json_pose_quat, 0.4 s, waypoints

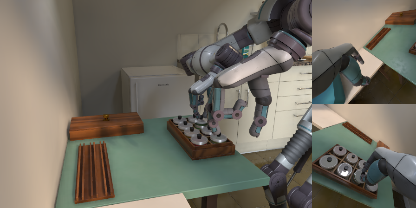R 529 -36 875, 1 0 -100, 100 0 1, 2, tips 21 42 153, 24 72 155, 9 56 78. L 662 419 1003, 0 0 -100, -94 34 0, 36, tips 21 -19 153, 21 -97 155, 9 -55 92. Base. Camera 940 857 1196, -23 -93 -28, -97 25 -1
{"right": {"position": [0.529, -0.036, 0.875], "rotation": [0.001, 0.707, 0.707, 0.003], "gripper": 0.002, "thumb": [0.021, 0.042, 0.153], "index": [0.024, 0.072, 0.155], "middle": [0.009, 0.056, 0.078]}, "left": {"position": [0.662, 0.419, 1.003], "rotation": [0.002, -0.573, 0.819, -0.002], "gripper": 0.036, "thumb": [0.021, -0.019, 0.153], "index": [0.021, -0.097, 0.155], "middle": [0.009, -0.055, 0.092]}, "base": [0.000, 0.000, 0.000]}

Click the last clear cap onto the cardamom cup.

{"right": {"position": [0.532, -0.037, 0.863], "rotation": [-0.041, 0.706, 0.707, -0.002], "gripper": 0.000, "thumb": [0.024, 0.055, 0.149], "index": [0.026, 0.059, 0.151]}, "left": {"position": [0.662, 0.420, 1.003], "index": [0.021, -0.097, 0.154]}}
